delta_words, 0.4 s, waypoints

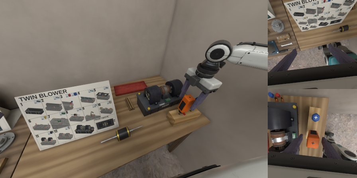R 286 365 313, 0 100 0, 27 0 -96, 77. L -375 174 87, 0 100 0, 97 0 25, 128. Base. Camera 562, 0 67 74, 100 0 0

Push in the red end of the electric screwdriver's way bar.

R down 64 tipaway 0 L right 0 B500500500
